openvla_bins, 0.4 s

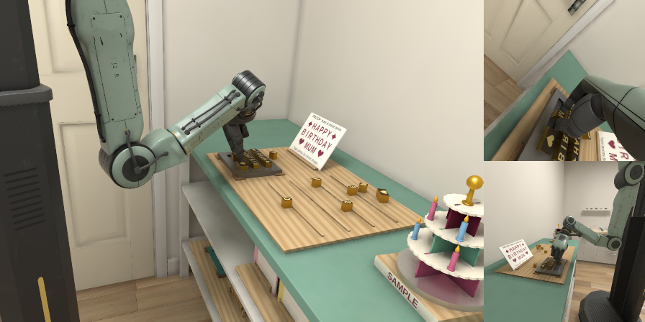R -14 -27 1116, 15 86 48, -37 -40 84, 4, tips 19 39 148, 22 69 150, 8 54 75, -13 51 67. Base. Camera 452, 6 -92 -38

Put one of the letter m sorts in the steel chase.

130 130 130 129 136 133 0 128 128 128 128 128 128 128 128 128 128 128 128 128 128 128
